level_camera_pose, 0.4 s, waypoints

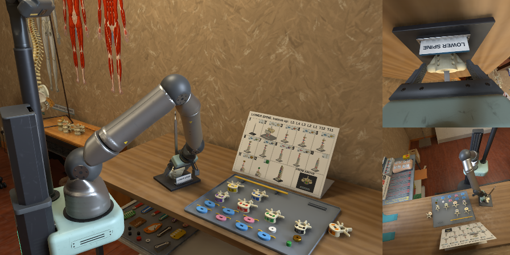R -71 704 1424, -37 77 52, -81 0 -58, 100. Base. Camera 754, 0 33 94, 100 1 0
R482676606463577552419500442100 B500500500

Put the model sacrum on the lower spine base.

R482676606463577552419500442110
